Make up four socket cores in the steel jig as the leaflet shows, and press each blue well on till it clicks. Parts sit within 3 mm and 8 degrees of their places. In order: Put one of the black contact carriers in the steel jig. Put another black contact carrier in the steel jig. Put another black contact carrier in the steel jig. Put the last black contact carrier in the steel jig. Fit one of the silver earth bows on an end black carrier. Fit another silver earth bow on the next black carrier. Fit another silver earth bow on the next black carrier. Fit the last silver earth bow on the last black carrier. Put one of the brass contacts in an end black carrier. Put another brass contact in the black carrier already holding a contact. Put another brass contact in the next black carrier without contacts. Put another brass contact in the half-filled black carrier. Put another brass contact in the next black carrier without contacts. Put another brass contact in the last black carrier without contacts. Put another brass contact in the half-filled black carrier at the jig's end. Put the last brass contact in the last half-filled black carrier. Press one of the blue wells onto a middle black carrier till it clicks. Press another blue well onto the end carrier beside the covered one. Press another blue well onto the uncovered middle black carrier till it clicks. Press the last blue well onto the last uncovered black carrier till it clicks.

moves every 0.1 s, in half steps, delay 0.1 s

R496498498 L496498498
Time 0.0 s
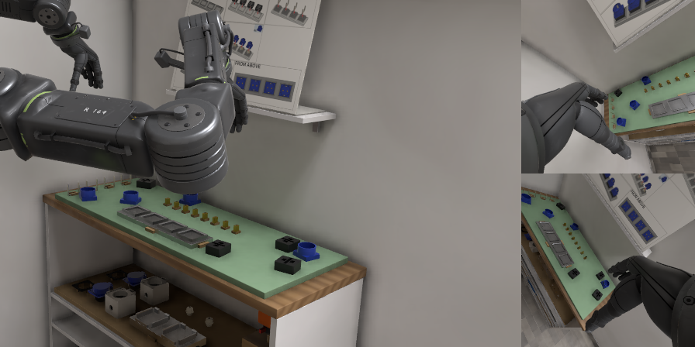C514 R484550527500600500534500594081t513490603i518589604m503590605r489590602l476588586e481537437 L401545608500600500466500406080t513510603i518411604m503410605r489410602l476412586e319495568

R496494498 L496494498
R496484498e501484502 L496484498e503488500
R497468500e501468502 L497468500e503472500
R497452500e501454502 L497452500e503456500
R496438498e502446506 L496438498e503448500
R496434498e502444506 L496436498e503446500
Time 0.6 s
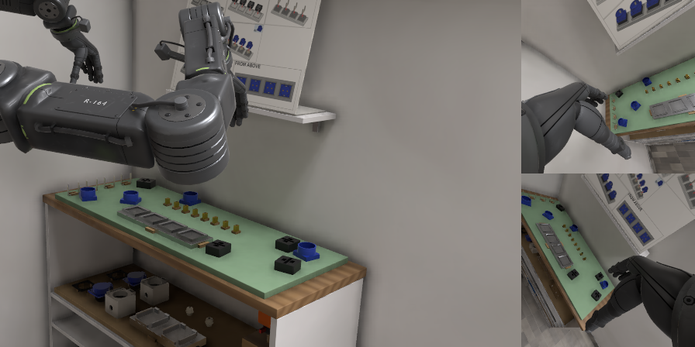C514 R484546527500600500534500594081t513490603i518589604m503590605r489590602l476588586e481533437 L401540608500600500466500406080t513510603i518411604m503410605r489410602l476412586e319491568

R496436498e501442504 L496438498e503446500
R499442498e501444502 L498442497e503446500
R499446498e500444500 L498446497e503446500
R499444498e501444502 L498444497e503446500
R496444498e501444502 L497444500e503446500
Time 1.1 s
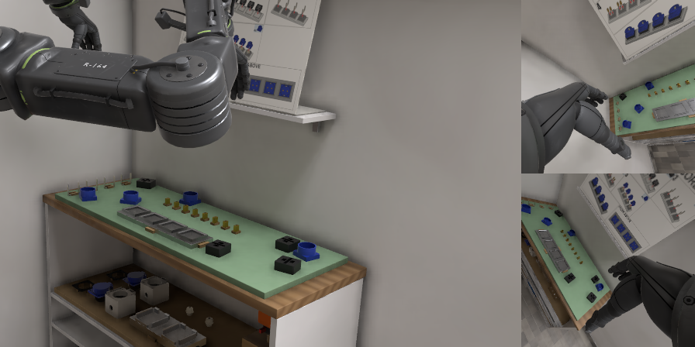C514 R484533527500600500534500594081t513490603i518589604m503590605r489590602l476588586e481521437 L401528608500600500466500406080t513510603i518411604m503410605r489410602l476412586e319479568

R496442498e501444502 L496442498e503446500
R496444498e501444502 L496446498e503448500
R496448498e501446502 L496448498e503450500
R496456498e499450498 L497456500e502452503
R496468498e499460498 L497468500e502462503
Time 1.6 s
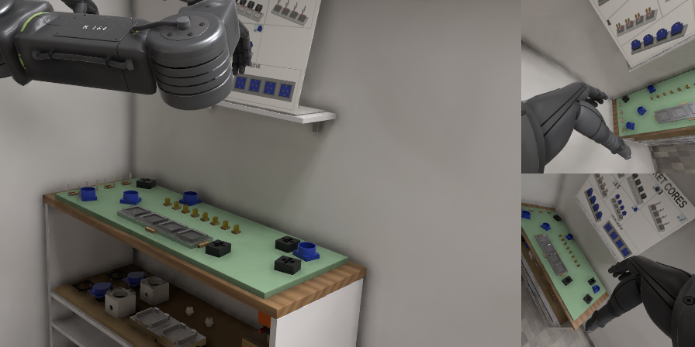C514 R484522527500600500534500594081t513490603i518589604m503590605r489590602l476588586e481510437 L401516608500600500466500406080t513510603i518411604m503410605r489410602l476412586e319468568

hold
hold
L496498498
hold
hold
hold
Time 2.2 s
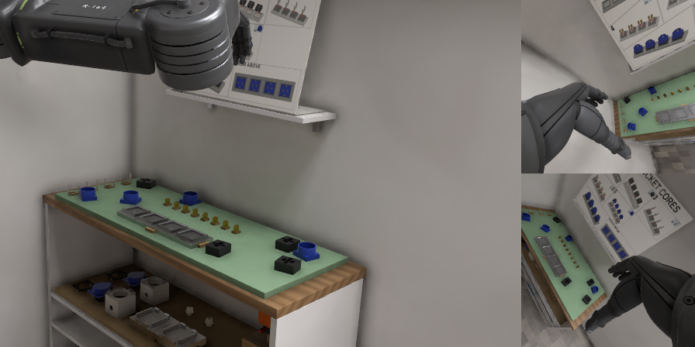C514 R484518527500600500534500594081t513490603i518589604m503590605r489590602l476588586e481505437 L402513608500600500466500406080t513510603i518411604m503410605r489410602l476412586e319463568

Li501500500r500506501l500501500
Lm501500500r500528499l501515506
Li502500500r501552479l504541500
Lm502500500r502549457l506553479
Lr501528459l504538462
Lr500505475l501516465
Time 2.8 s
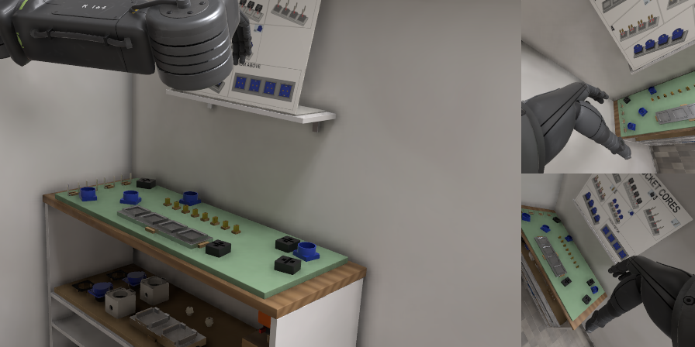C514 R484518527500600500534500594081t513490603i518589604m503590605r489590602l476588586e481505437 L401513608500600500466500406080t513510603i520411604m505410605r490466573l482461578e319463568

Lr501500491l500500483
Lr500500496l501500495
L498500497l501499498
L501508494500504500500r500500498
L509526488500510503500l500500498
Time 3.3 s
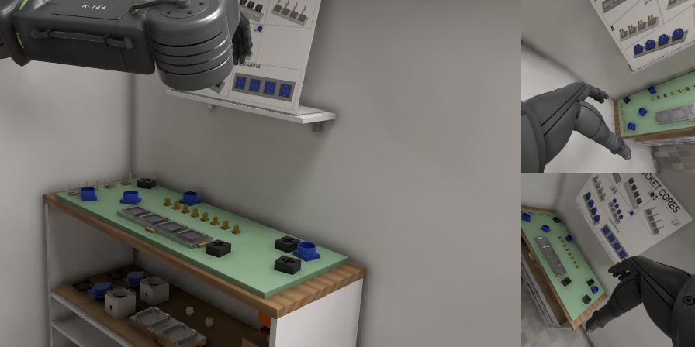C514 R484518527500600500534500594081t513490603i518589604m503590605r489590602l476588586e481505437 L402513608500600500466500406080t513511603i520411604m505410605r491467557l482467551e319463568

L520548480498520507500e515538519
R497498500 L530572467496530508500e522560528
L540592454495540509500e527582535
L549610439495548509500e530598535
L554622426493554508500e531620534
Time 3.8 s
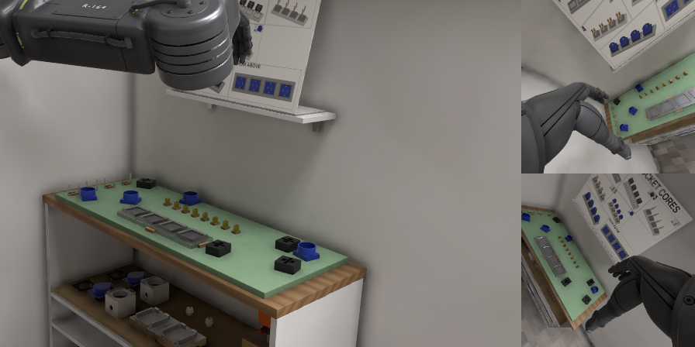C514 R484518527500600500534500594081t513490603i518589604m503590605r489590602l476588586e481505437 L407526602494600498449495414080t513511603i520411604m505410605r491467555l482467550e321471572

L557628408494560505500e532636528
L559628394493564498500e533654520
L558624385494566492500e526668508
L555614379495562484500e519680493
L551602380496558478500e513688475
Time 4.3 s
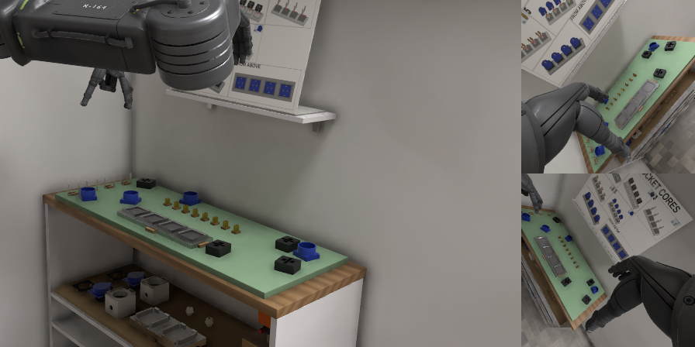C514 R484518527500600500534500594081t513490603i518589604m503590605r489590602l476588586e481505437 L420553582491600497417491445080t513511603i520411604m505410605r491467555l482467550e328499578

L545590385496550472500e509690455
L535576395500542470500e501688436
L525564408501532469500e494680416
L514556426504522469500e487668401
L503552445505512471500e482652388
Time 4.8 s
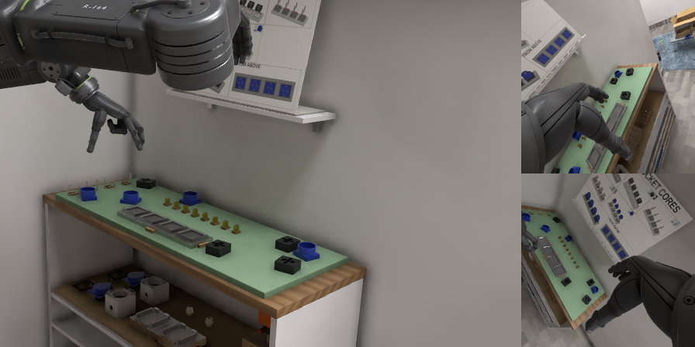C514 R484518527500600500534500594081t513490603i518589604m503590605r489590602l476588586e481505437 L430570559510599496403508476080t513511603i520411604m505410605r491467555l482467550e330538568

L491552462506504475500e477634382
L479552476508496481500e474614378
L469554486509492488500e474594381
L462554494509488493500e473576387
L460552498508488497500e476558397
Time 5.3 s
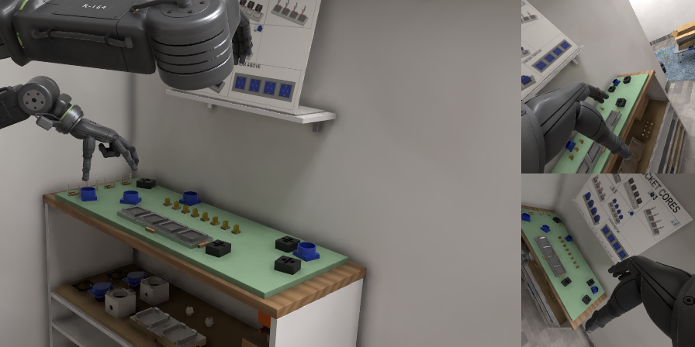C514 R484518527500600500534500594081t513490603i518589604m503590605r489590602l476588586e481505437 L428581553524597501405524478080t513511603i520411604m505410605r491467555l482467550e325566545

L462546499507488499500e480544412
L466538501507490502500e485530428
L471528502505492504500e490520447
L480516500
L489508499
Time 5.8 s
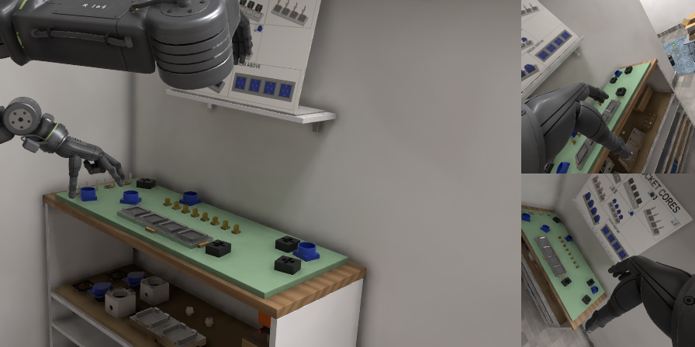C514 R484518527500600500534500594081t513490603i518589604m503590605r489590602l476588586e481505437 L421589553524597507407525472080t513511603i520411604m505410605r491467555l482467550e320575527

hold
hold
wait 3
L496496498
hold
hold
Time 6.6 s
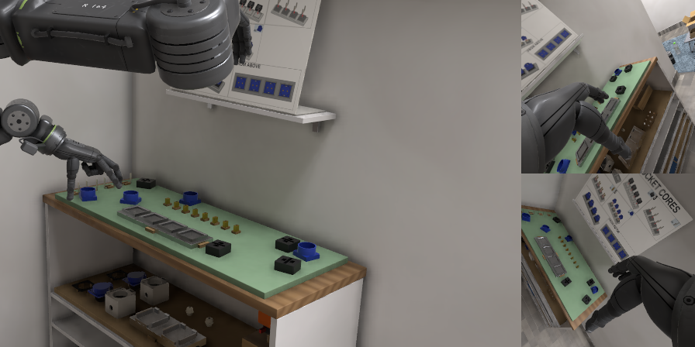C514 R484518527500600500534500594081t513490603i518589604m503590605r489590602l476588586e481505437 L420590553523597507407525472080t513511603i520411604m505410605r491467555l482467550e320576525

hold
B501499499
B507496493
B517491484
B528484474
B537478466
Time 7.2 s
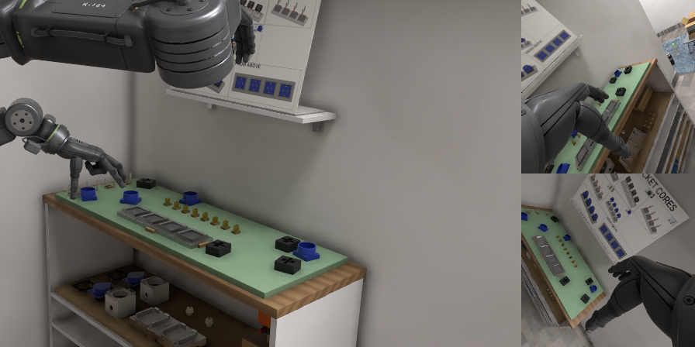C514 R487517526500600500536500593081t513490603i518589604m503590605r489590602l476588586e483505437 L424589553524597507407525474080t513511603i520411604m505410605r491467555l482467550e324576528

B544473458
B550470452
B554467448
B556466447
B555467447
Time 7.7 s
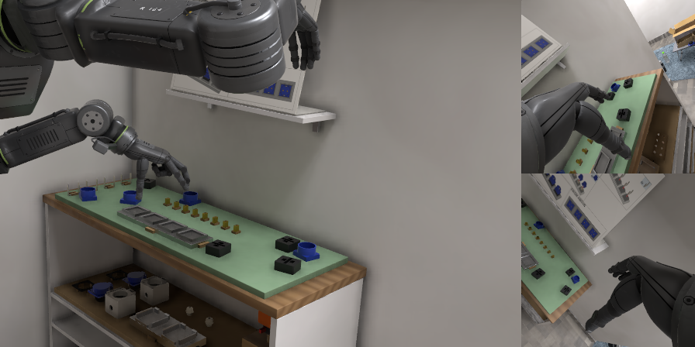C514 R517518522500600500550500586081t513490603i518589604m503590605r489590602l476588586e498505434 L459590559524597503404524488080t513511603i520411604m505410605r491467555l482467550e355576548

B552469450
L494498498 B547472455
B540476462
B531481470
B522487479
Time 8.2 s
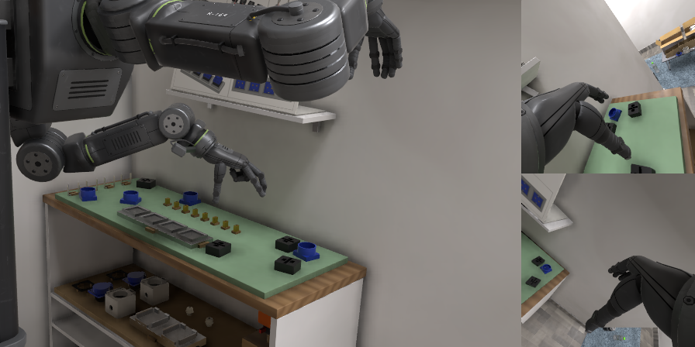C514 R549519511499600500564500577081t513490603i518589604m503590605r489590602l476588586e514505427 L498590557524597499403524505080t513511603i520411604m505410605r491467555l482467550e392576565

B511494490
hold
hold
hold
hold
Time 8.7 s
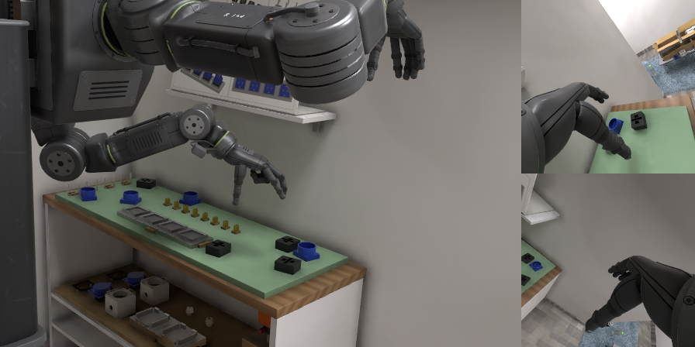C514 R555518508500600500567500574081t513490603i518589604m503590605r489590602l476588586e518505425 L505590556524597498403524509080t513511603i520411604m505410605r491467555l482467550e401576568

hold
L513512498501506505500t500496501i500507501m500504500e515490522
L518524497502514508500t500491501i500512501m500509500e529482542
L531542495504522514500t500489501i500514501m500512500e548474544
L543560493504528516500t500487500i500506500m500512500e564470533
